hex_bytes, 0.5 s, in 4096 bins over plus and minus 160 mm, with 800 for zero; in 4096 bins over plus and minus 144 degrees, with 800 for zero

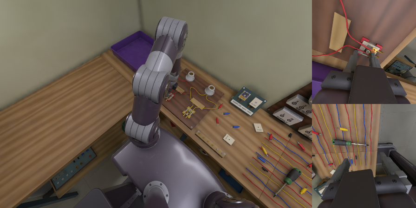R 589 572 -87, 1 100 0, -62 1 -79, 94. L 80 717 482, -5 100 3, -49 0 -87, 38. Base. Camera 743, 0 88 48, 100 0 0

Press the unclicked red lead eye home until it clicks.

7FF80A7FD8008008000007F67F17427FF80B736AA4800800800
